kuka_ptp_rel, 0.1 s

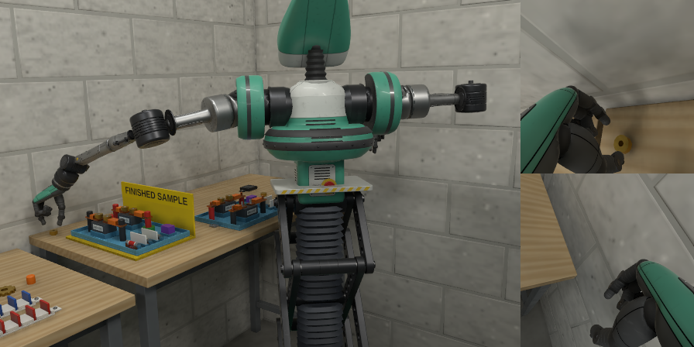R joints 122 87 -122 129 -118 60 -130, 436 -304 191, 0 0 -100, 100 -1 0, 24, tips 15 20 124, 15 74 126, 7 44 74, -10 40 66, -22 39 59. L joints 106 119 -123 63 69 -35 40, 102 860 46, 1 2 -100, -20 -98 -2, 25, tips 15 -19 124, 15 -74 125, 6 -43 74, -10 -40 66, -21 -39 59. Torso joints 327. Base. Camera -1471 267 502, 98 -6 -20, -7 -100 -3

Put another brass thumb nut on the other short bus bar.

L: PTP_REL {A1 0.26, A2 -0.18, A3 -0.58, A4 -0.29, A5 0.08, A6 0.32, A7 0.09}
